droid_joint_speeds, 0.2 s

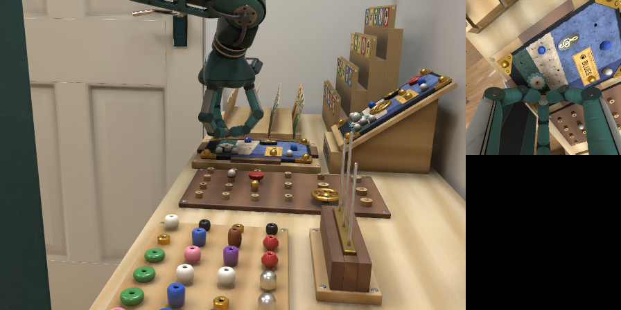R joints 17 -16 94 38 -90 72, 262 13 37, 0 -1 -100, -4 -100 1, 12, tips 0 -14 136, 12 7 136, -12 7 136. Torso joints 827. Base. Camera -110 -777 248, 42 86 -27, 90 -44 2

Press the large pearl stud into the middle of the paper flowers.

[-0.30, 0.11, -0.15, 0.00, 0.02, -0.07, 1.00, 0.000, 0.000, 0.000, 0.000, 0.000, 0.000, 0.000, 0.000, 0.000, 0.000, 0.000, 0.000, 0.00]
